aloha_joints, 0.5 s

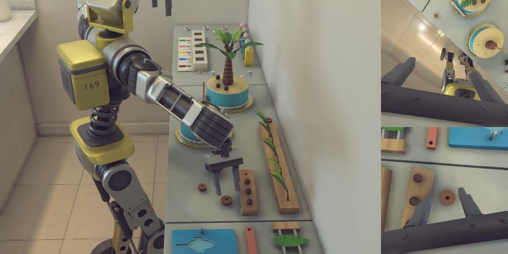R joints 80 83 -122 133 -132 88 161, 226 -410 57, -9 -47 -88, -98 17 0, 53. L joints -15 132 45 111 -43 94 -134, 326 237 435, 0 0 -100, 0 -100 0, 110. Torso joints 452. Base. Camera -407 -1336 1001, 40 74 -54, 88 -48 -1
[-0.253, 2.311, 0.791, 1.937, -0.752, 1.646, -2.344, 1.00, 1.393, 1.452, -2.127, 2.322, -2.308, 1.543, 2.811, 0.48, 0.452, 0.000, 0.000, 0.000]

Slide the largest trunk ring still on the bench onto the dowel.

[-0.252, 2.310, 0.791, 1.938, -0.752, 1.646, -2.343, 1.00, 1.301, 1.373, -2.160, 2.241, -2.371, 1.448, 2.888, 0.48, 0.452, 0.000, 0.000, 0.000]
